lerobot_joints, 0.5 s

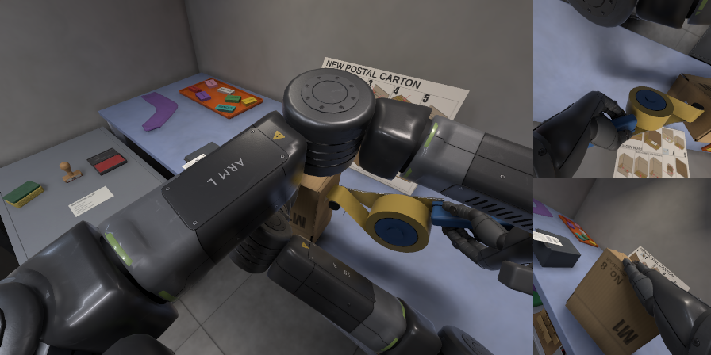R joints 55 -18 -77 93 -10 -87 62, 410 265 938, 44 19 -88, 81 35 47, 29, tips 53 105 74, 27 143 97, 4 153 102, -18 145 98, -41 125 83. L joints 105 -10 -98 80 71 -104 -41, 484 -40 1008, 66 70 -27, 5 32 95, 15, tips 15 -31 124, 20 -63 126, 4 -61 125, -12 -52 120, -27 -56 108. Torso joints 263. Base. Head 35 40. Camera 94 48 1358, 59 44 -68, 57 -82 -4
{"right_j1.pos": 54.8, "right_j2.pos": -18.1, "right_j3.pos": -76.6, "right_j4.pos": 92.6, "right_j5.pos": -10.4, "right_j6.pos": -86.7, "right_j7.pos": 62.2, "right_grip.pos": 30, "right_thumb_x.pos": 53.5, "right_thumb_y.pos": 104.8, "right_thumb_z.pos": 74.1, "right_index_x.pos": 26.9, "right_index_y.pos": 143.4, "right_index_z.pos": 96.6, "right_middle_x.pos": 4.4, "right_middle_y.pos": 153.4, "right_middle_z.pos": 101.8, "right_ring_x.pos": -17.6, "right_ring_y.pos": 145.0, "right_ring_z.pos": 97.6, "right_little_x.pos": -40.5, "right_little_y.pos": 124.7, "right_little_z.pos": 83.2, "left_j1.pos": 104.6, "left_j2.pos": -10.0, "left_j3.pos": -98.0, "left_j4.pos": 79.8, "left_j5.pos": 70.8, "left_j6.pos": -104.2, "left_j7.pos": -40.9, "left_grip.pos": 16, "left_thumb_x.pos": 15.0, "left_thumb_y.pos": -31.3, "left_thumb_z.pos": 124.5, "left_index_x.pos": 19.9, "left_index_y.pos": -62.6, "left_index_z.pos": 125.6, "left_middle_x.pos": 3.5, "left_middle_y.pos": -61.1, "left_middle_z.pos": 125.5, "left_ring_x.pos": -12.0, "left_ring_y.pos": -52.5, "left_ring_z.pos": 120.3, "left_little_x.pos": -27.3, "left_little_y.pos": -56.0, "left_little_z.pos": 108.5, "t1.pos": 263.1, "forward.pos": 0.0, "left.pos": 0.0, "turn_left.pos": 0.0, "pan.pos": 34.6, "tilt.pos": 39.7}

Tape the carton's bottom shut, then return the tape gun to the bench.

{"right_j1.pos": 54.3, "right_j2.pos": -18.2, "right_j3.pos": -75.7, "right_j4.pos": 91.2, "right_j5.pos": -8.4, "right_j6.pos": -87.3, "right_j7.pos": 61.8, "right_grip.pos": 14, "right_thumb_x.pos": 55.0, "right_thumb_y.pos": 103.6, "right_thumb_z.pos": 75.3, "right_index_x.pos": 25.3, "right_index_y.pos": 136.3, "right_index_z.pos": 104.3, "right_middle_x.pos": 3.6, "right_middle_y.pos": 144.7, "right_middle_z.pos": 111.1, "right_ring_x.pos": -18.5, "right_ring_y.pos": 140.0, "right_ring_z.pos": 102.4, "right_little_x.pos": -40.6, "right_little_y.pos": 125.2, "right_little_z.pos": 82.1, "left_j1.pos": 98.9, "left_j2.pos": -13.1, "left_j3.pos": -99.2, "left_j4.pos": 75.2, "left_j5.pos": 65.4, "left_j6.pos": -112.7, "left_j7.pos": -49.7, "left_grip.pos": 0, "left_thumb_x.pos": 18.3, "left_thumb_y.pos": -72.7, "left_thumb_z.pos": 103.2, "left_index_x.pos": 19.8, "left_index_y.pos": -35.0, "left_index_z.pos": 113.3, "left_middle_x.pos": 4.3, "left_middle_y.pos": -49.5, "left_middle_z.pos": 120.7, "left_ring_x.pos": -11.9, "left_ring_y.pos": -50.7, "left_ring_z.pos": 119.9, "left_little_x.pos": -26.6, "left_little_y.pos": -55.8, "left_little_z.pos": 108.4, "t1.pos": 262.5, "forward.pos": 0.0, "left.pos": -0.1, "turn_left.pos": 0.0, "pan.pos": 34.4, "tilt.pos": 39.7}
